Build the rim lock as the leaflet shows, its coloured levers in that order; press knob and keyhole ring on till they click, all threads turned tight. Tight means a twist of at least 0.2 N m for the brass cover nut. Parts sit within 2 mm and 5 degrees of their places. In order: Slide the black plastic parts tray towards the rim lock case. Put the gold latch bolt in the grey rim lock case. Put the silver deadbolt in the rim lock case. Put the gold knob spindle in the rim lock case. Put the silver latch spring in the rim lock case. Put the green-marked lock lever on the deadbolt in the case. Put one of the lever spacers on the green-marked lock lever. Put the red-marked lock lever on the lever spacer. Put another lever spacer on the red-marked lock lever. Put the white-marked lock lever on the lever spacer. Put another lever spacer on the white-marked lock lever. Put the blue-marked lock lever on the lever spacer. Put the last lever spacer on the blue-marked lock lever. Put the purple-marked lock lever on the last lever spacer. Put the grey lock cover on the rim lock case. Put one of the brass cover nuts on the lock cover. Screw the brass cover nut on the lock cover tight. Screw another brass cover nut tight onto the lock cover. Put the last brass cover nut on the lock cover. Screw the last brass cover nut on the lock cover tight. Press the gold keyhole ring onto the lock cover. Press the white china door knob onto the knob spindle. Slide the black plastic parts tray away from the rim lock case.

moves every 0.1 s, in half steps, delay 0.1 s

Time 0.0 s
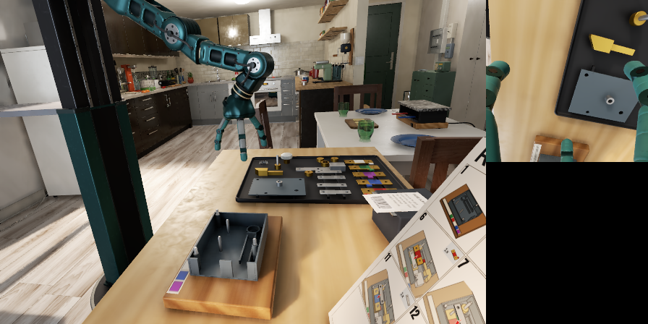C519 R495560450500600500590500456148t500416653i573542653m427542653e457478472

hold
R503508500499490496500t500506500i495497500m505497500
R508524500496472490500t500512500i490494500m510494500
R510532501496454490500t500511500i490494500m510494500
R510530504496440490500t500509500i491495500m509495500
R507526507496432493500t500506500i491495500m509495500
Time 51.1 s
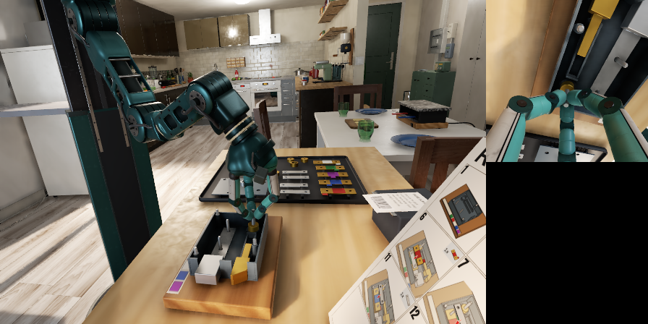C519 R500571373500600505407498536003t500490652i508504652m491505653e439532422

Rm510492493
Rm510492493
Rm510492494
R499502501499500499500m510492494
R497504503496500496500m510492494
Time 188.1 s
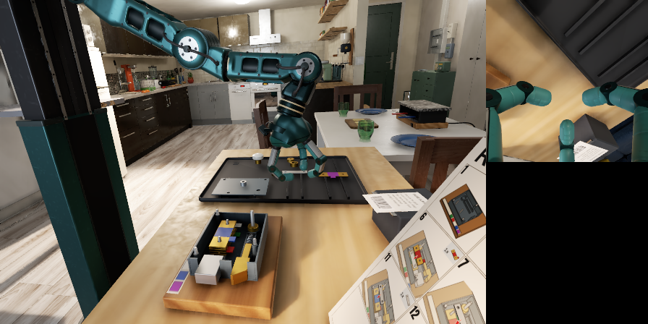C519 R533568408524597504593476529041t500471637i525514637m475514637e474493432

R519508560492426500500
R518508559492426500500
R517508558492426500500
R517510558493426499500
R514510558493426499500
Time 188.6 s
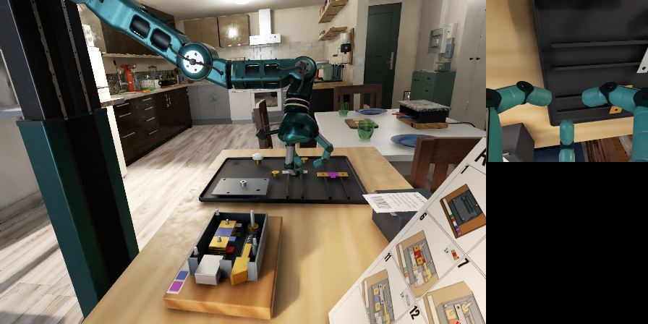C519 R538570424519598511552480583041t500471637i525514637m475514637e471500443

R511510558490426499500
R511508558490426499500
R509508556490426499500
R509510554490426499500
R508512552490426499500
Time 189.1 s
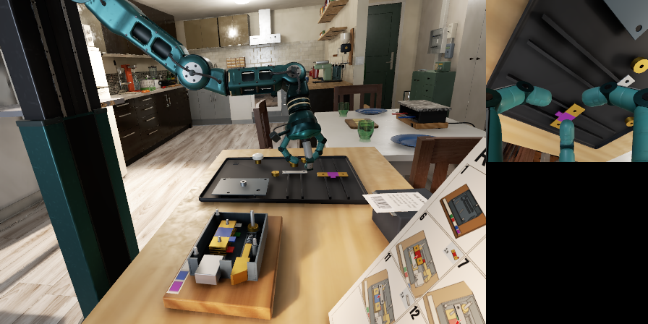C519 R541573441509599513480489597041t500471637i525514637m475514637e466506452

R507510551490426499500
R504510548490426499500
R502510547490426499500
R502510544490426499500
R501512542490430499500
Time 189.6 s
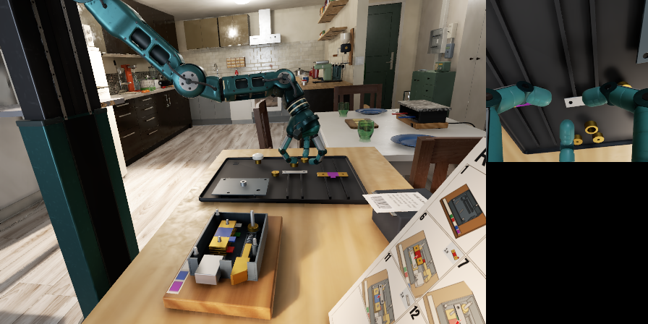C519 R542575453503600508427497568041t500471637i525514637m475514637e461511456

R501514534490436499500
R500514528491444497500
R499512521493454499500
R499510516494466497500
R500506508497482497500
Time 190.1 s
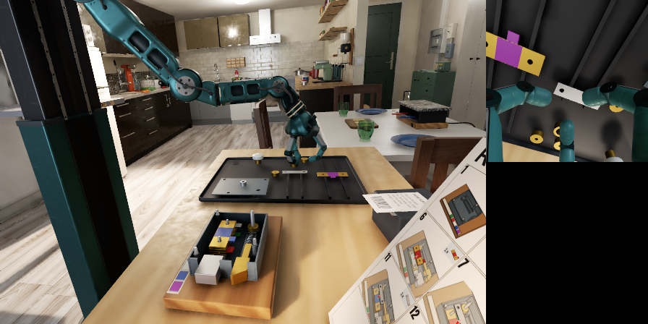C519 R542578460502600500403501522041t500471637i525514637m475514637e458513458

R500502503500494500500
R500500500
R499500499500500500500
hold
R500500500
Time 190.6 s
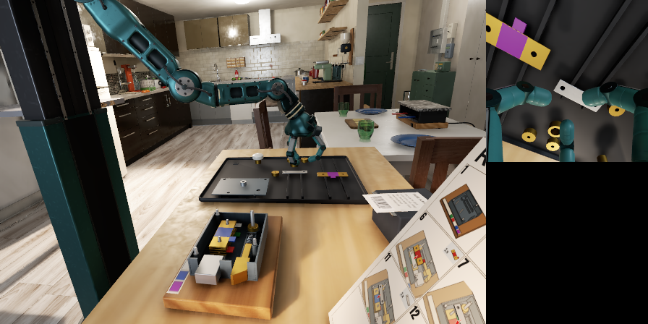C519 R542579461502600500401502517041t500471637i525514637m475514637e458513458

R500504500
R501520499500500503500
R501538499501500504500
R501540499
R500532500
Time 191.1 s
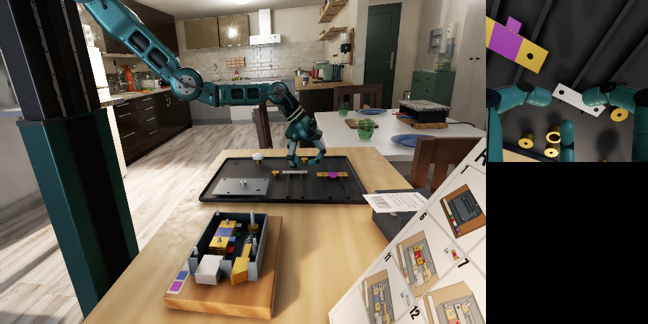C519 R542584461500600500401500517041t500471637i525514637m475514637e461511458

R499522499500500500500
R500514500
R500506500
hold
hold
